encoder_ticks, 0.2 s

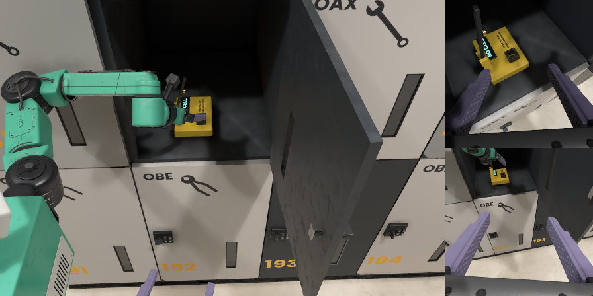R joints 50 51 -18 117 -68 75 -17, 365 -31 377, 17 89 -42, 97 -23 -10, 80. L joints 83 113 -72 124 -128 85 76, 353 524 211, 33 68 -66, 91 -42 2, 80. Torso joints 877. Camera 422 -297 999, 2 66 -75, 100 -3 0
2620,2633,1841,3380,1277,2896,1854,80,2994,3337,1232,3456,591,3015,2909,80,877

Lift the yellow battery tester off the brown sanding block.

2620,2633,1841,3380,1278,2897,1854,80,2951,3242,1198,3367,522,3052,3010,80,877
